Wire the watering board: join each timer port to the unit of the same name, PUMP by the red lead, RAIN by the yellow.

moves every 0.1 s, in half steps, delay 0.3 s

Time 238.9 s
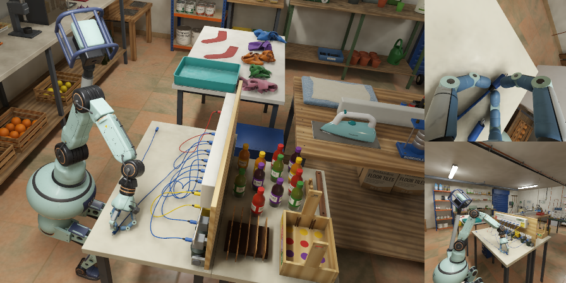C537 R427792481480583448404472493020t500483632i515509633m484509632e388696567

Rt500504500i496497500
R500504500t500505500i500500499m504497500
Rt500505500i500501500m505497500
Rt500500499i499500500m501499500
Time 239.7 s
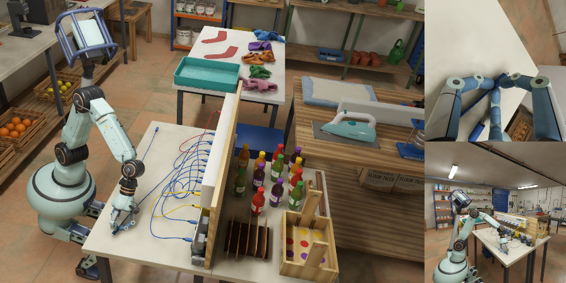C537 R427792481480583448404472493011t500489633i514509632m489507634e388696567

R500498500i499500501
R500488500
R500476500t500503498
R500466500t500504498i498499500m504497497
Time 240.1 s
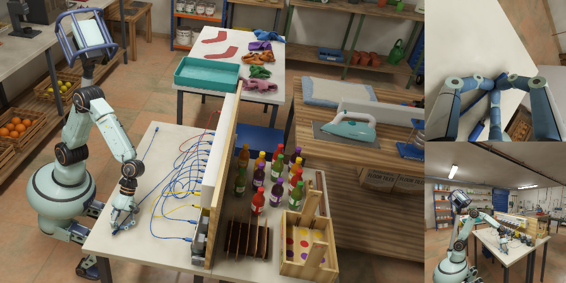C537 R427792481480583448404472493007t500489632i510506630m490506632e388696567

R500460500i497498499m504496497
R500456500t500505497i496497498m505495496
R500464500i494496496m507495495
Rt500506496i494496496m508495494
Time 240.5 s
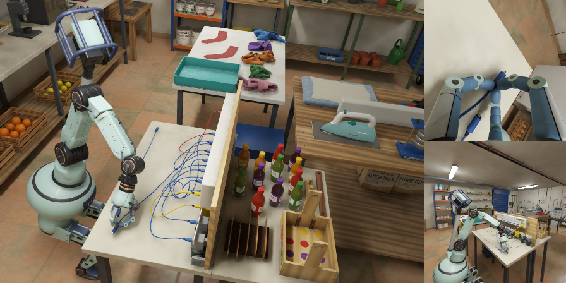C537 R427786481480583448404472493006t500489632i510506631m491506632e386695568

R501496498i493496496m509494494
Rt500507496m509494493
Ri495497497m510493492
Rt500508495i494497496
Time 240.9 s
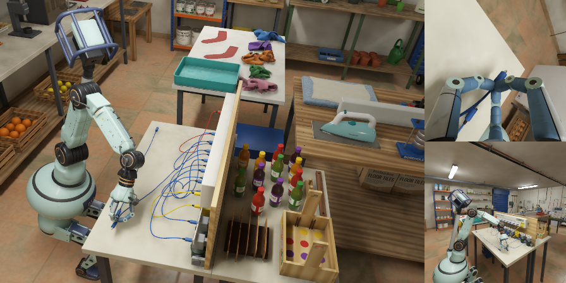C537 R427780481480583448404472493002t500490632i506503628m492506632e384694570

Rt500509495i493496496m511492491
R505492512500498500500t500509494i493496495m512491490
R518476530500492500500
R534464556501482498500t500511492i491495493m514490488
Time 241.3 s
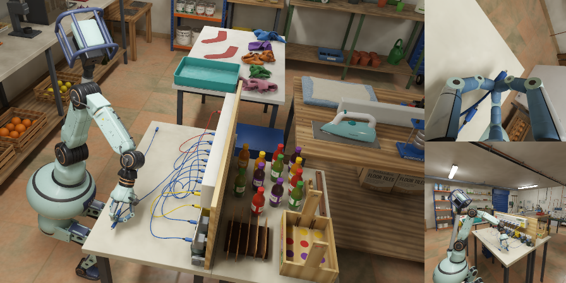C537 R427780481480583448404472493001t500491632i505503629m492506632e384694570

R546460578501472498500
R552464591502464499500t500512492i490494493m515489487
R556466598504460499500t500512491i489494492m516489486
R556468598502458501500t500513491i489493491m517488485
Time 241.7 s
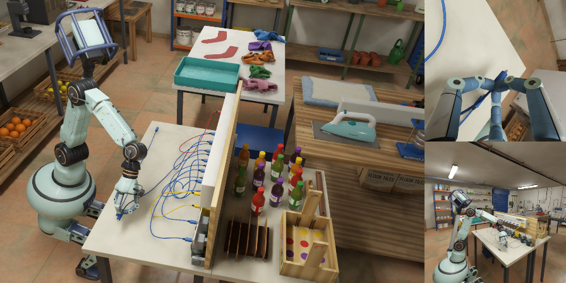C537 R432775490485583446405473484001t500491632i505503629m492507633e381693574

R554468599502456501500t500514490i488493490m518488484
R556468600504454499500t500514489i487492489m518488483
R556470600504454499500t500515488i486492488m519487482
R556472600502454499500i486491487m519486481
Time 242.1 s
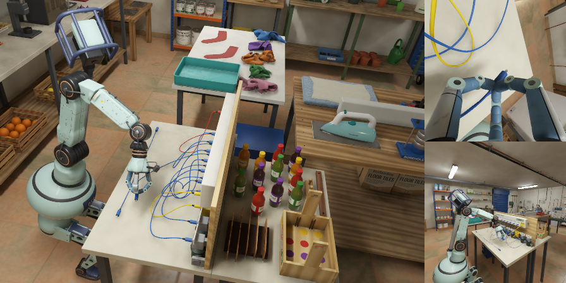C537 R443768508500583445413473460001t500491633i505503629m492507633e371689582

R556470600502454501500t500516487i485491486m520486480
R556470600502454501500
R555472602502454499500t500517486i484490485m521486478
R554472599502456499500
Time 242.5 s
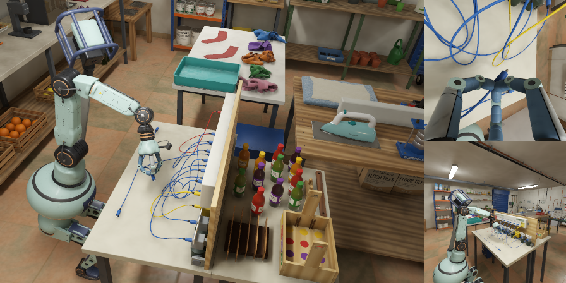C537 R457760533520584449434473429001t500491633i505503629m492507633e363688583

R556470600500456500500m521485478
R558472599500458500500
R558472601501460498500
R558470601499460496500
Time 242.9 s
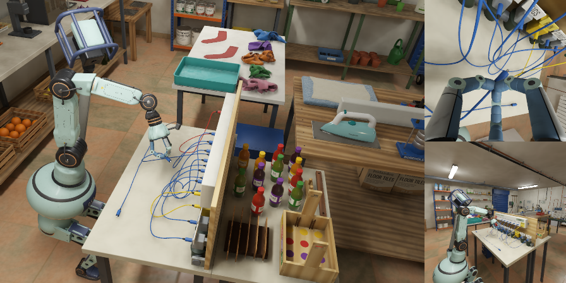C537 R469754555536584459462473412000t500492633i505503629m493507634e361688580

R558472599499462496500
R561472597499464496500
R563472596497468495500
R566470595497470495500
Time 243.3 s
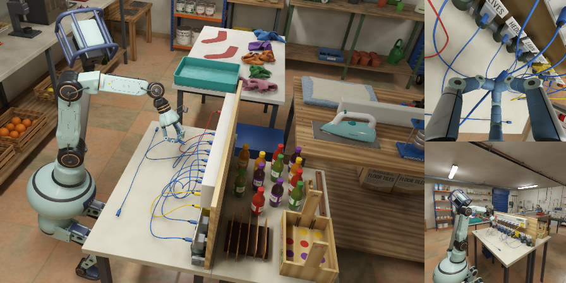C537 R482747577548583470489472405000t500492633i505503629m493507634e367689579

R571472592498472493500
R575476577498478491500
R579480559498486491500
R571488534500492492500
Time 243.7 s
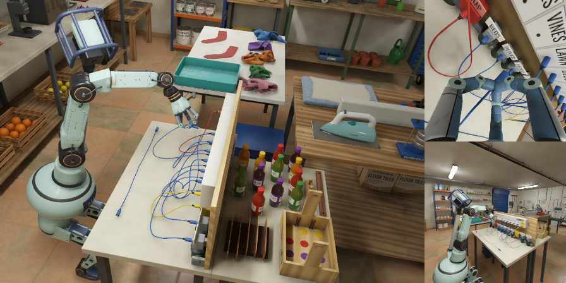C537 R496740598556581480511470405000t500492633i505503629m493507634e378691581

R555496510
R534498498501498498500
Rt500516487i485491487m520486480
R502500499t500513490i489493491m516488485
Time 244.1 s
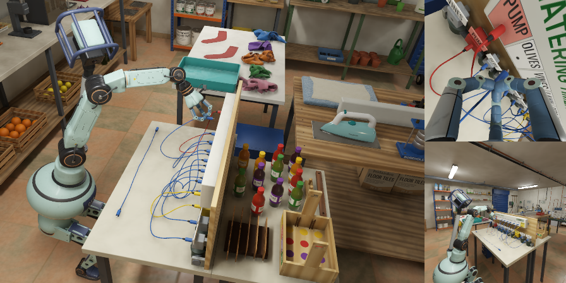C537 R512736609561578485518468407000t500492633i505503629m493507634e392697588

hold
hold
hold
hold
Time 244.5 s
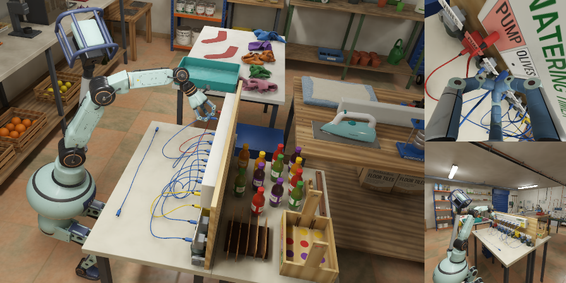C537 R515736609562577486518468407000t500492633i505503629m493507634e396698589

R511498497501504504500
R522496496502506507500
R523500499500504506500
R517500499
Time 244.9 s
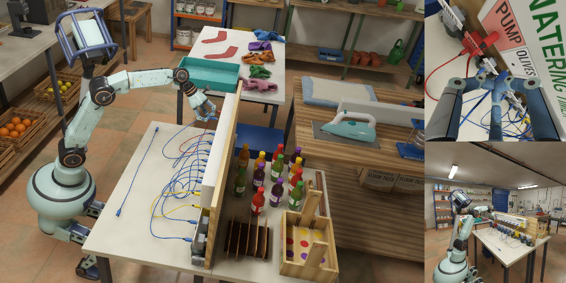C537 R515736609561578485518468407000t500491633i505503629m493507634e396698589

R515498498
R518500497
R520502496t500514489i487492489m518487483
R522502496t500516487i485491487m520486480
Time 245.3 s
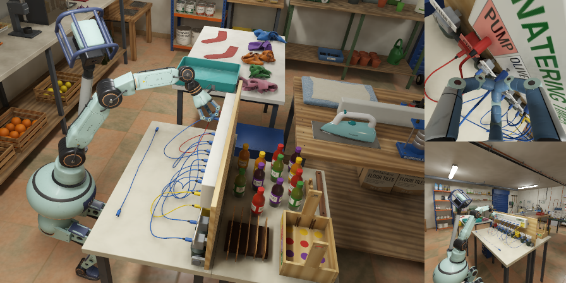C537 R519736608558580484517469406000t500491633i505503629m493507634e403702591

R522502496t500517486i484490485m521485478
R527502493
R527502493501500498500
hold
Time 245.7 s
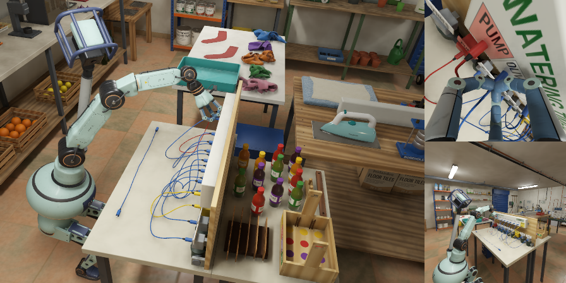C537 R522736608558580484517469406000t500491633i504503629m492506634e406705592

hold
R523506494
R511506497
R501506498
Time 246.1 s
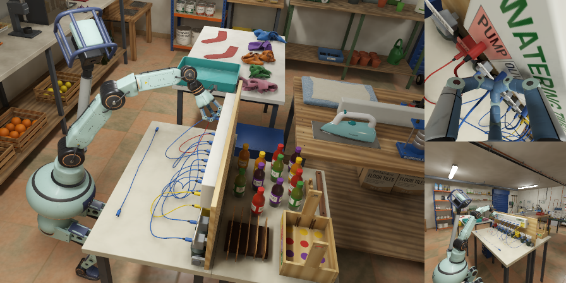C537 R522735608558580484517470406000t500490633i503502629m491505634e406705592

R499504498
hold
hold
hold
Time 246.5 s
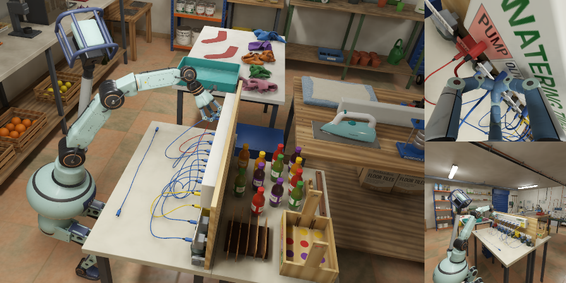C537 R522736608558580484517469406000t500490633i503502629m491506634e405704592

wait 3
Rt500516487i486492486m521487479
Rt500508493i495497494m512492488
Rt500496498i507503501m499499496
Rt500491500i512506503m493503498
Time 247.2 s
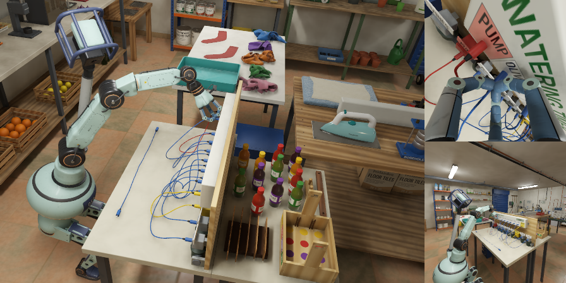C537 R522736608558580484517469406000t500491633i504503630m492506634e405704592

Rm491503499
Rt500493501i510506504
Rt500498500m497501501
hold
R500498500i504503502
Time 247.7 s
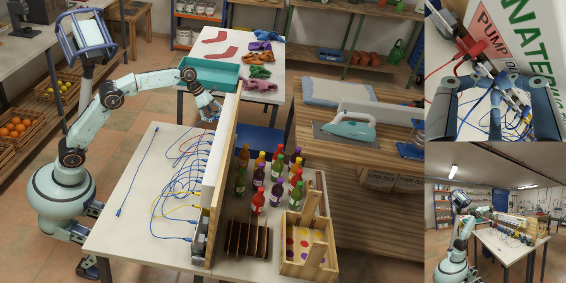C537 R522736608558580484516469406016t500483633i513507631m486508632e405704592

R499490502
R498482501i504503502
R494474500i504502502
R480474504499496502500
R457484512499490504500i501500500
